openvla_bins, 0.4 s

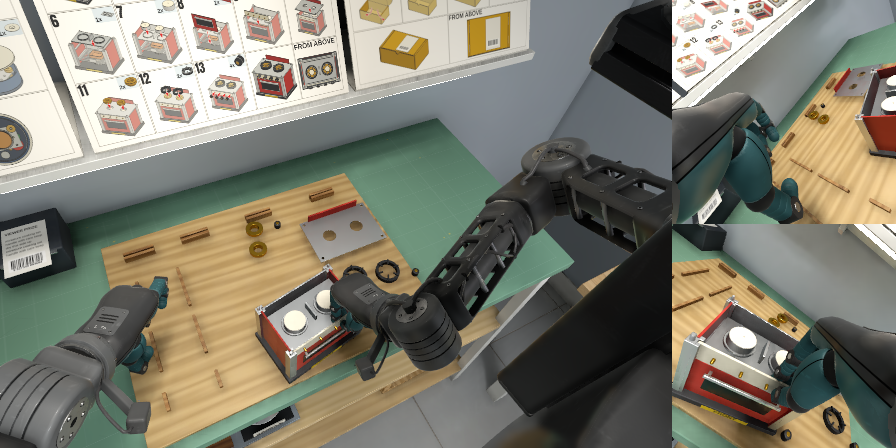R 10 160 741, -18 52 84, -52 -77 36, 1, tips 15 36 125, 24 51 126, 6 53 126, -10 42 57. L -249 145 605, -5 38 92, -13 91 -39, 32, tips 15 -14 108, 15 -79 109, 6 -43 74, -10 -40 66. Base. Camera 798, 9 -61 -79

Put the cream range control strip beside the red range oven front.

128 128 128 128 128 128 36 128 126 128 127 137 127 128 134 128 128 128 132 128 128 128 128 128 128 86 128 128 128 128 128 128 128 128 128 128 128 128 128 128 128
